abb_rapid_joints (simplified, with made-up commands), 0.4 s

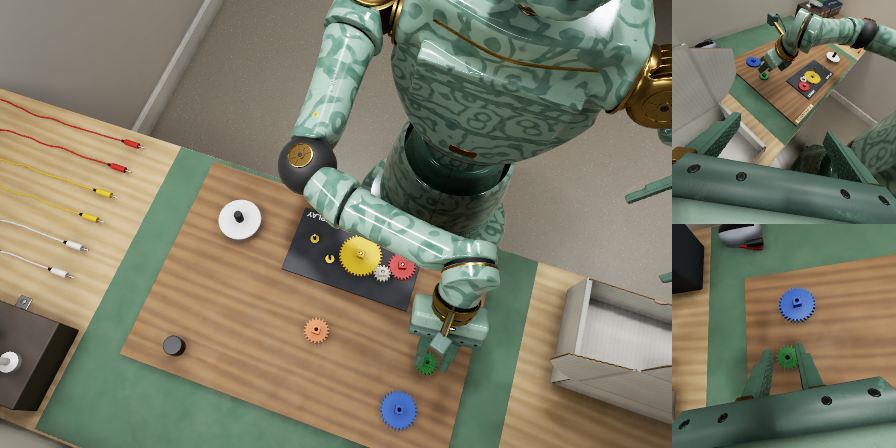R joints 95 4 -81 86 82 -106 -76, 609 60 866, 52 7 -85, 15 -99 1, 30. L joints 30 61 38 141 -103 116 -36, 364 272 1053, 42 -65 -63, -82 -57 4, 110. Torso joints 191. Base. Camera 764 -58 1739, -34 -12 -93, -37 93 1
T_ROB_R: MoveAbsJ [94.9,3.6,-81.2,85.5,82.1,-105.6,-76.1], v10, fine, tool0;
T_ROB_R: g_MoveTo 29.8;
T_ROB_L: MoveAbsJ [30.4,60.5,37.9,140.5,-102.9,116.5,-35.6], v10, fine, tool0;
T_ROB_L: g_MoveTo 110.0;
Set_torso [190.9];
Set_base [0.0,0.0,0.0];

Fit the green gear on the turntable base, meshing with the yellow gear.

T_ROB_R: MoveAbsJ [94.4,3.9,-81.3,85.8,81.1,-104.8,-76.6], v10, fine, tool0;
Set_base [0.1,0.1,0.0];
